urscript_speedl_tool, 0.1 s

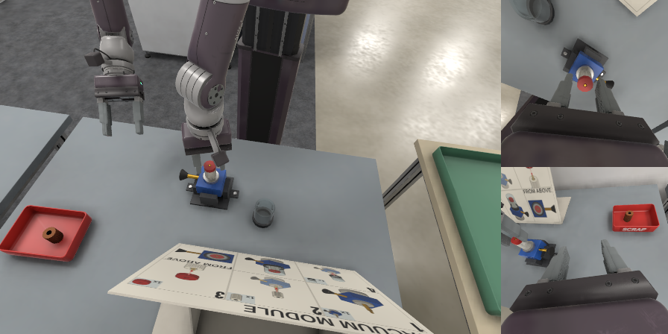R -273 464 422, 11 57 -81, -99 0 -13, 61. L -66 499 355, 0 100 0, -98 0 -20, 44. Base. Camera 1449, 5 82 58, 100 -6 0

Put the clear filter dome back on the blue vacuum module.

speedl(in_tool([0.000, 0.000, 0.000, 0.00, 0.00, 0.00]), a=5) # right
rq_move(89) # right
speedl(in_tool([0.002, 0.002, -0.033, 0.00, 0.00, -0.70]), a=5) # left
rq_move(135) # left
set_base([0.000, 0.000, 0.00])
